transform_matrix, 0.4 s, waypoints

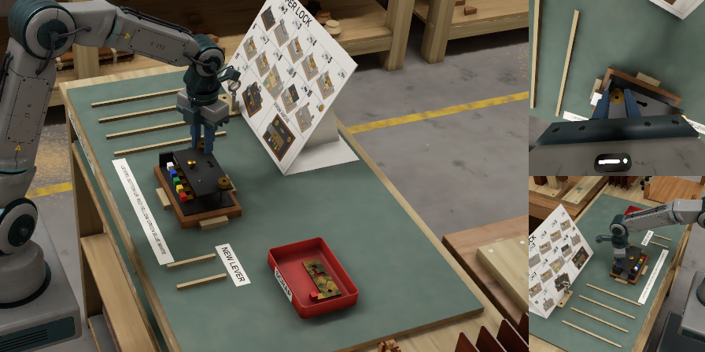R 517 101 977, 1 1 -100, 43 -90 -1, 25. Base. Camera -87 -1337 2104, 37 70 -61, 90 -43 6
matrix: 0.904 0.427 0.014 0.517 0.427 -0.904 0.013 0.101 0.018 -0.006 -1.000 0.977; gripper: 0.025
base: 0.000 0.000 0.000

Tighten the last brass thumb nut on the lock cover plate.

matrix: 0.905 0.424 0.014 0.517 0.424 -0.905 0.013 0.100 0.018 -0.006 -1.000 0.977; gripper: 0.040
